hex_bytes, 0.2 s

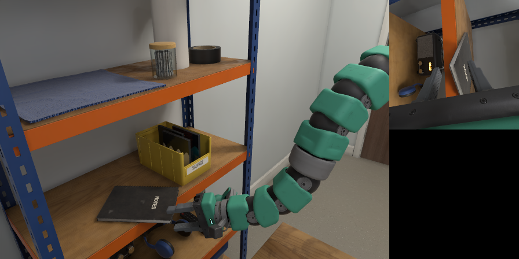R -72 525 581, -94 27 20, -26 -96 5, 50. Camera 537, -2 41 91, 100 4 0

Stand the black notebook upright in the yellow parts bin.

7FF80F9137A37F1804974
